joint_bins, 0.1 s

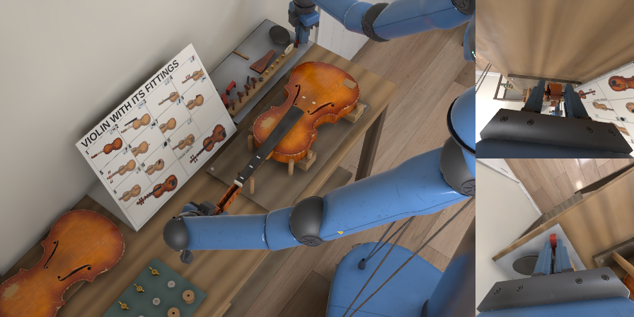R joints 44 34 47 0 -81 -89, 469 -593 880, 0 0 -100, -70 71 0, 11. L joints 3 37 35 43 -88 -122, 579 89 907, -16 -70 -70, 94 -32 10, 39. Torso joints 804. Base. Camera 309 904 2378, 14 -55 -82, -98 -22 -2

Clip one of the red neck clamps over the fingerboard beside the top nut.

128 126 138 128 120 128 1 128 128 128 128 128 128 2 128 128 128 128
